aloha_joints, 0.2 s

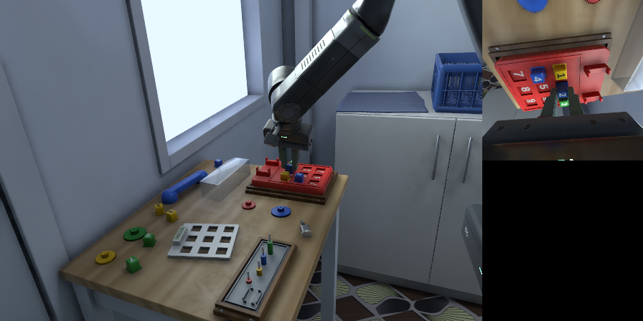R joints 3 43 92 -26 43 111, 564 -154 60, 5 -30 -95, 99 -8 8, 18. Torso joints 377. Camera 372 647 430, 35 -85 -39, -94 -34 -8
[0.055, 0.752, 1.613, -0.456, 0.754, 1.946, 0.16, 0.377]

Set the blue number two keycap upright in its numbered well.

[0.053, 0.761, 1.609, -0.463, 0.769, 1.948, 0.11, 0.377]
